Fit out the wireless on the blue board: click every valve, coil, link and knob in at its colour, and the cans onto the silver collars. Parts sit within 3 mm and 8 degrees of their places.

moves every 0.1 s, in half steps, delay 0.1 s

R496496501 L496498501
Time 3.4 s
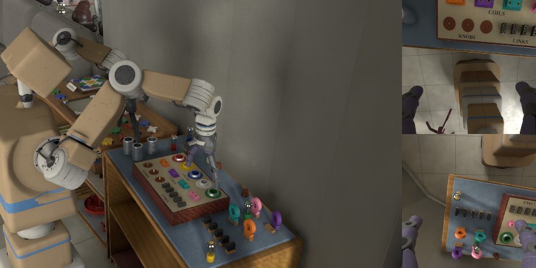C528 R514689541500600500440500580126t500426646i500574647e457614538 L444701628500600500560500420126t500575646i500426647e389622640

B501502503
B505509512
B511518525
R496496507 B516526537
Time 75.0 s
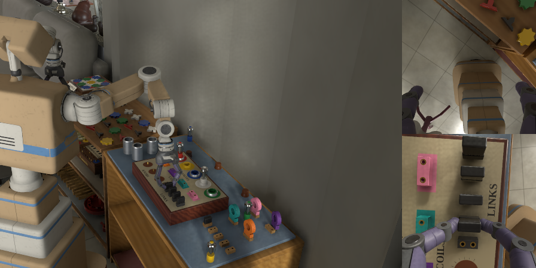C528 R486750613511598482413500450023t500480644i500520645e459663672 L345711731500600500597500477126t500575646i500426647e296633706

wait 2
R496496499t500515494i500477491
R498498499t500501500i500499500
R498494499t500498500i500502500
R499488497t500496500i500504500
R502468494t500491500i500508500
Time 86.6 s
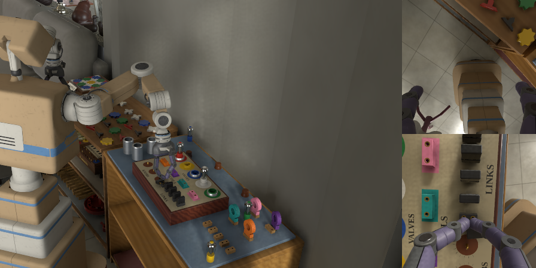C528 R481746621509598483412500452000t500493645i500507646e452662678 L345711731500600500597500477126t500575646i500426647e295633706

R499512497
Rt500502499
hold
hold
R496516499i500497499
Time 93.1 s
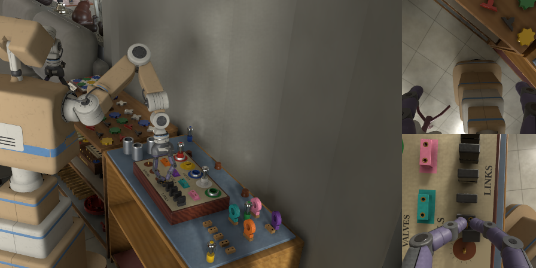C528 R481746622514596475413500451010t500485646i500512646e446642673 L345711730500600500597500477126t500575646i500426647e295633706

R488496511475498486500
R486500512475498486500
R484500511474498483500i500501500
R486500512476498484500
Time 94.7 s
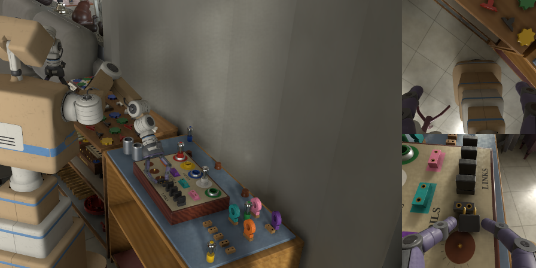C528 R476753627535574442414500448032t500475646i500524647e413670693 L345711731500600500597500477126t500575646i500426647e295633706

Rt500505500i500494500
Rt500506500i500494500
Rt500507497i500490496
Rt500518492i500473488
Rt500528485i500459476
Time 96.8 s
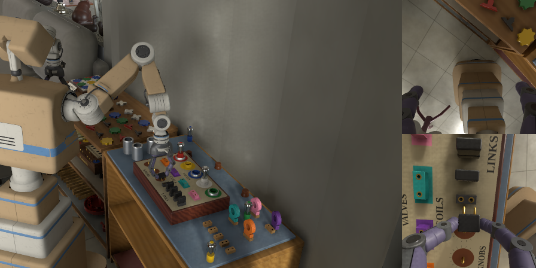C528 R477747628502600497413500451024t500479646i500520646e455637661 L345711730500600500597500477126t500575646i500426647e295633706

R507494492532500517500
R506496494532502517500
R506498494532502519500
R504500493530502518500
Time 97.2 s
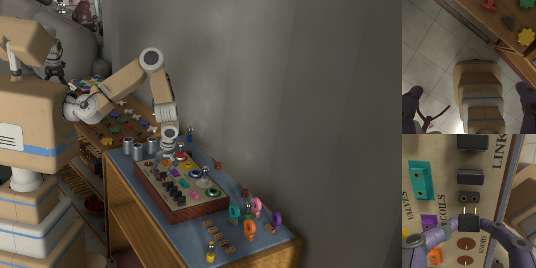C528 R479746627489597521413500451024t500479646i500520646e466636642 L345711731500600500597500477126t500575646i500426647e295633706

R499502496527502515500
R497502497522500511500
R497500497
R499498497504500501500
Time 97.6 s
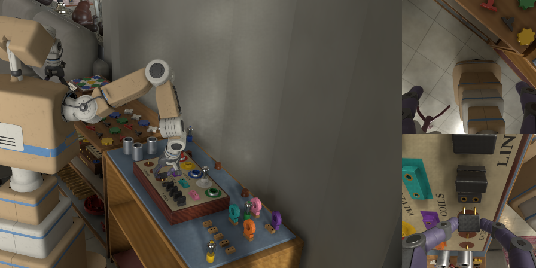C528 R479747627478589540412500452024t500479646i500520646e473641627 L345711731500600500597500477126t500575646i500426647e295633706

hold
hold
R500504494
R503510490
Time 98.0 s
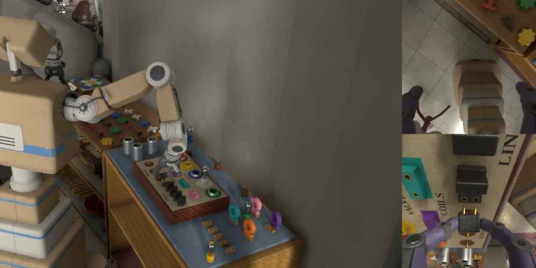C528 R479747627477588541413500452024t500479646i500520646e474643625 L345711731500600500597500477126t500575646i500426647e295633706

R504504489
R503496490
R503494490
R501494492
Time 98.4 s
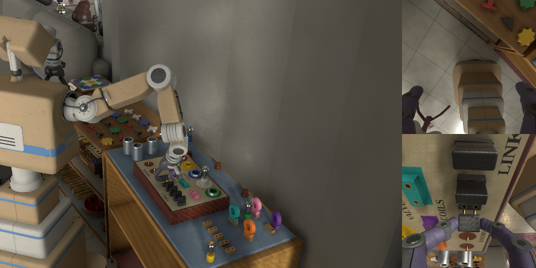C528 R480749625477588541413500452024t500479646i500520646e475644624 L345711731500600500597500477126t500575646i500426647e295633706

R500494494t500516494i500476490
Rt500519492i500472487
Rt500522491i500468485
Rt500525489i500464482
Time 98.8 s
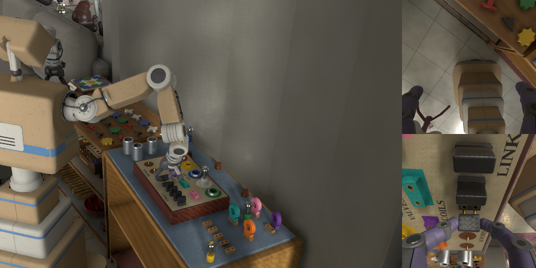C528 R481748625477588541412500452024t500480646i500520646e475644623 L345711731500600500597500477126t500575646i500426647e295633706

R499496496t500529485i500459476
R501496492t500530485i500458475e503508505
R504496487e504512506
R505496485e505512504
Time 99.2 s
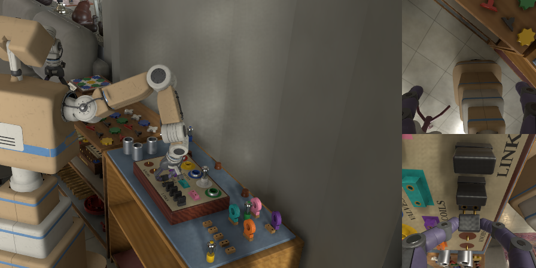C528 R481748624477588542412500452023t500480645i500520646e475644623 L345711731500600500597500477126t500575646i500426647e295633706

R504496489e505510504
Rt500527487i500461478
Rt500521491i500468484
Rt500515494i500476490
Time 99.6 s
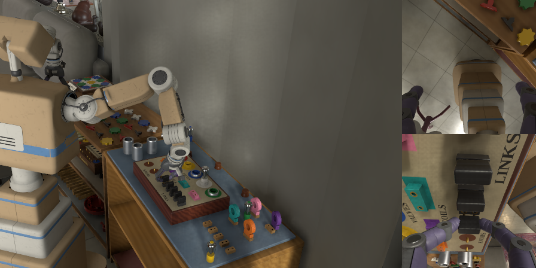C528 R482748622477588541412500452023t500480645i500520646e476646624 L345711730500600500597500477126t500575646i500426647e295633706

Rt500513495i500479491
hold
R498488499t500514495i500479492
R498480499498502499500
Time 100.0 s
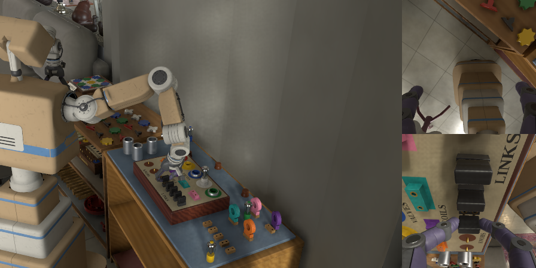C528 R482748622477588541412500452024t500479646i500520646e476646624 L345711731500600500597500477126t500575646i500426647e295633706

R499478497490500497500
R500482494485498495500
R502490492489498496500
R503498490
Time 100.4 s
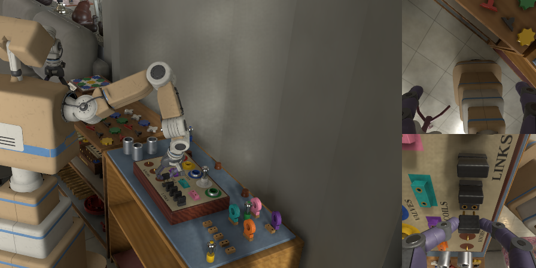C528 R483744621479592534413498452024t500479646i500520646e473643630 L345711731500600500597500477126t500575646i500426647e295633706

hold
R499498496
hold
hold
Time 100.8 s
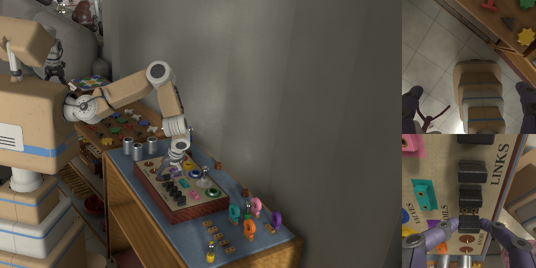C528 R483745620479592534413498451024t500479646i500520646e474643629 L345711730500600500597500477126t500575646i500426647e295633706

R498500499506502502500
R497504497509502505500
R497508497507502504500
R496508499
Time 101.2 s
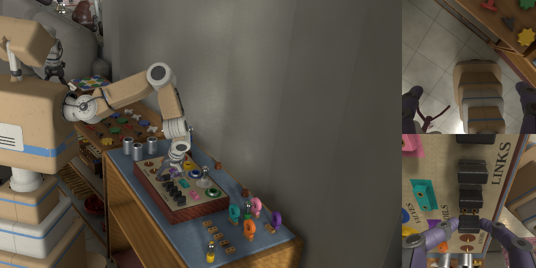C528 R483746620478590537412498452024t500479646i500520646e475644626 L345711731500600500597500477126t500575646i500426647e295633706

R496508499
R496510499t500517493i500474489
Rt500520492i500470487
R499508497t500523490i500467484
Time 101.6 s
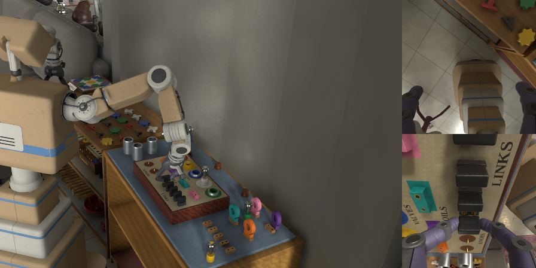C528 R483747621477590538412498452024t500480645i500520646e475646625 L345711731500600500597500477126t500575646i500426647e295633706

Rt500526488i500463480
Rt500528486i500460477
Rt500529486i500458476
R499500497500500500500
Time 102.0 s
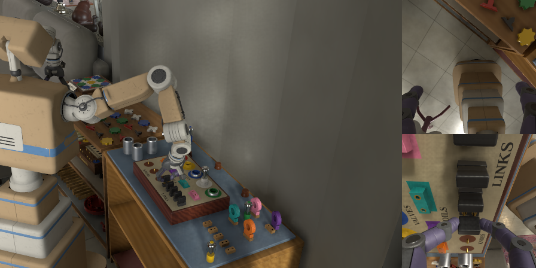C528 R483747621477589538412498452023t500480645i500520646e475646625 L345711731500600500597500477126t500575646i500426647e296633706

R499492497502500501500
R499490497513500506500
R497490497522498511500t500527487i500461478
R496492494516498509500t500521491i500468485
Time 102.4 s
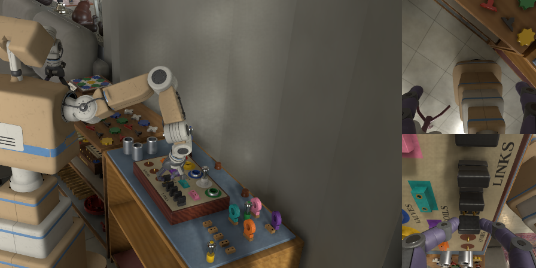C528 R484746621475587542412498452023t500480645i500520646e476647622 L345711731500600500597500477126t500575646i500426647e295633706

Rt500515495i500477491
R497496501502500501500t500513496i500479492
hold
Rt500515495
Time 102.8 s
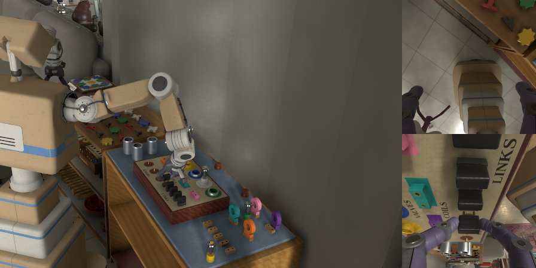C528 R483745621471583548413498451024t500479646i500520646e477649616 L345711731500600500597500477126t500575646i500426647e295633706

R497498497502500501500
R497502495511500504500
R498504493518500508500
R497508495513500506500
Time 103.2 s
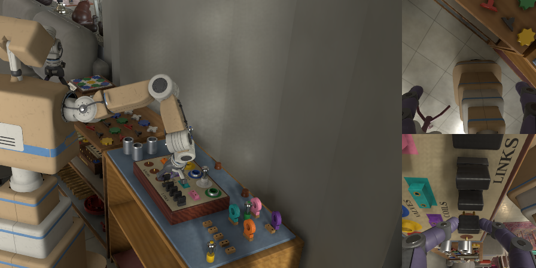C528 R483746620470580552413499451024t500479646i500520646e478654611 L345711731500600500597500477126t500575646i500426647e295633706

R496510499
R498508499
R498510499t500516494i500477491
Rt500519492i500473488
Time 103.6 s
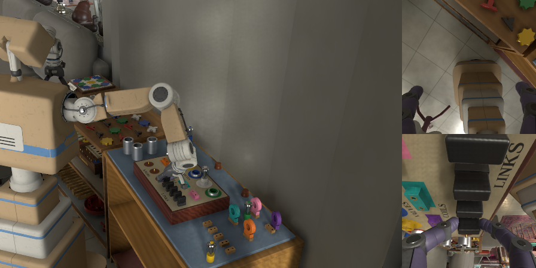C528 R483747620468577555413499451024t500480646i500520646e479656609 L345711731500600500597500477126t500575646i500426647e295633706

R497508501t500522491i500468485
Rt500521491i500470486
Rt500516494i500477491
Rt500514495i500479492
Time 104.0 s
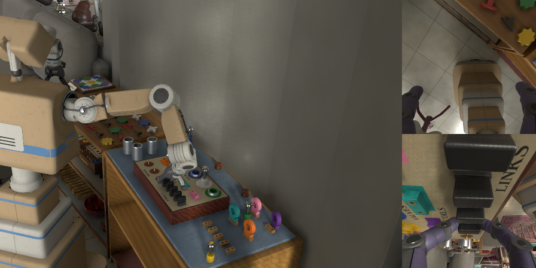C528 R483749620468577555413499451023t500480646i500520646e479657609 L345711731500600500597500477126t500575646i500426647e295633706

hold
Rt500507498i500489497
R497498497t500501500i500499500
Rt500498500i500502500
Rt500497500i500504500
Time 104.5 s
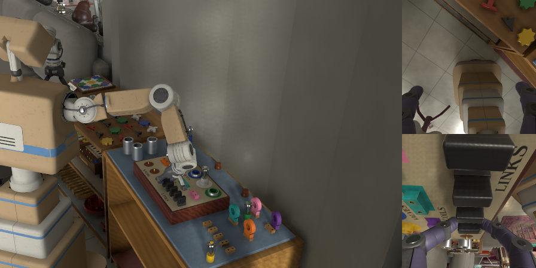C528 R483749620468577555413499451026t500478646i500521647e479657609 L345711731500600500597500477126t500575646i500426647e295633706

R498498499t500493499i500508499
Rt500493500i500507500
Rt500496500
hold
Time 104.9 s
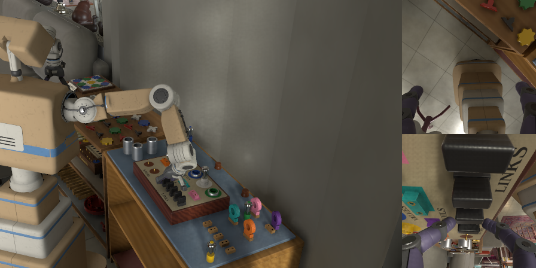C528 R483749620468577555413499451040t500471646i500528646e479657609 L345711731500600500597500477126t500575646i500426647e295633706

hold
hold
R498492499493500496500
R497486501481502487500
R494482504472502482500
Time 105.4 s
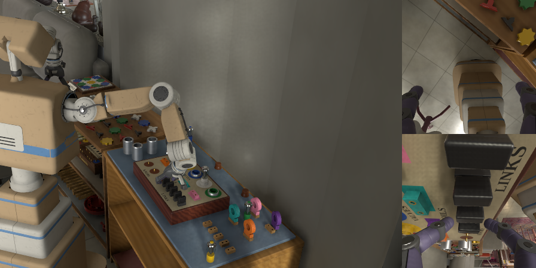C528 R483749620470580552413499451042t500471646i500529647e479655610 L345711730500600500597500477126t500575646i500426647e295633706

R492482506468500481500
R494482504468500481500
R495484503468500483500
R495484503468500483500
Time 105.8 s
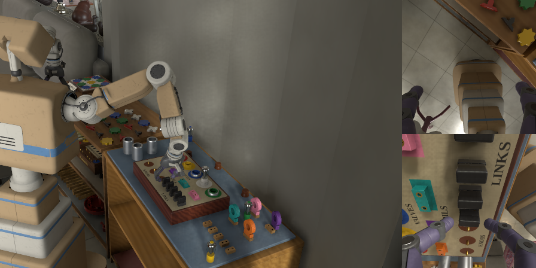C528 R483746621483593532412500452042t500471646i500529647e474643628 L345711731500600500597500477126t500575646i500426647e295633706

R494484504468500481500
R494482504468500481500
R496484505468500481500
R497488503475500486500
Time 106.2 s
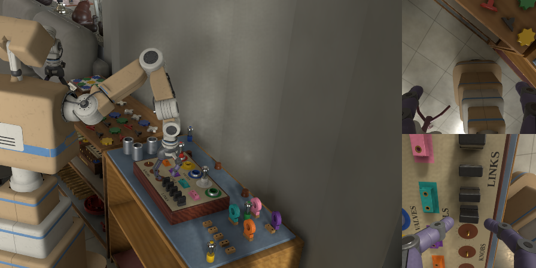C528 R482743621496600508412500452042t500471646i500529647e465638648 L345711731500600500597500477126t500575646i500426647e295633706

R496492501e477498531
R497496497498500499500e494496504
hold
hold
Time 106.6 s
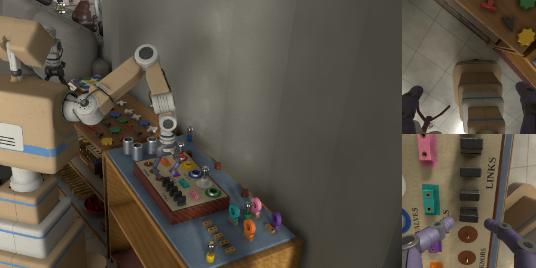C528 R482742621500600500412500452042t500471646i500529647e459637657 L345711730500600500597500477126t500575646i500426647e295633706

Rt500505500i500495500
R498496499
Rt500505500i500495500
Rt500505500i500495500
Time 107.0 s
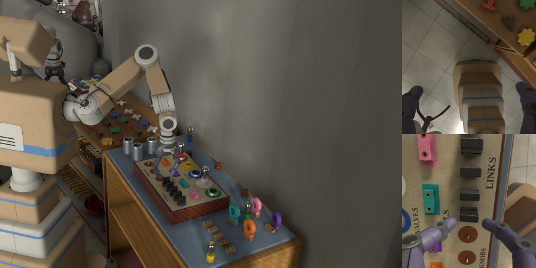C528 R482742622500600500412500452032t500475646i500525647e459637657 L345711731500600500597500477126t500575646i500426647e295633706

Rt500505500i500495500
Rt500505500i500495500
Rt500505500i500495500
Rt500505500i500495500
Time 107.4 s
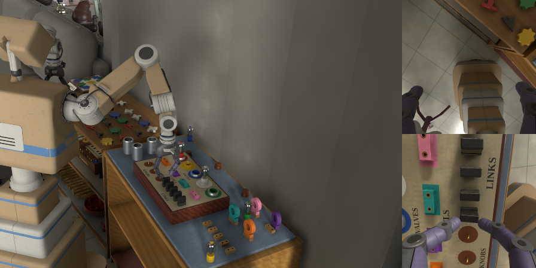C528 R482742622500600500412500452021t500482646i500519647e459637657 L345711731500600500597500477126t500575646i500426647e295633706

Rt500505500i500495500
Rt500505500i500495500
Rt500505500i500495500
Rt500505500i500495500
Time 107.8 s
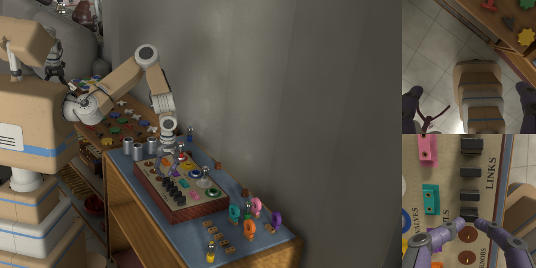C528 R482742621500600500412500452009t500488646i500513647e459637657 L345711731500600500597500477126t500575646i500426647e295633706

Rt500505500i500495500
Rt500505500i500495500
Rt500504500i500495500
Ri500495500
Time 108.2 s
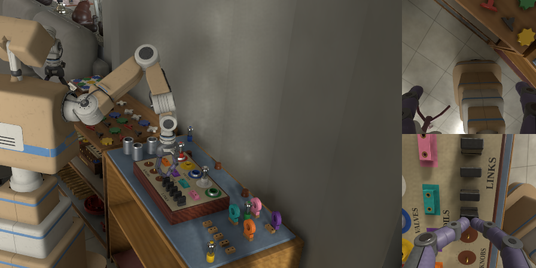C528 R482742621500600500412500452000t500493646i500509647e459637657 L345711731500600500597500477126t500575646i500426647e295633706

Rt500507497i500488495
Rt500512495i500483492
Rt500505498i500494497
hold
Rt500503498i500495497
R498498499i500495497
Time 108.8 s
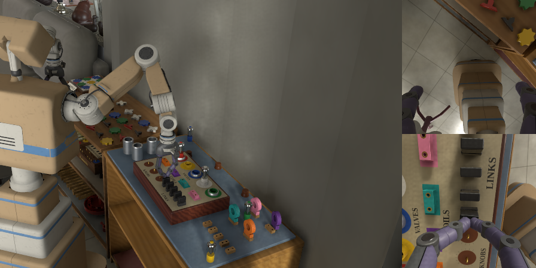C528 R482742621500600500412500452000t500495646i500507647e459637657 L345711731500600500597500477126t500575646i500426647e295633706

R496502499
R496510499i500495498
R498516499t500503499
R500518500
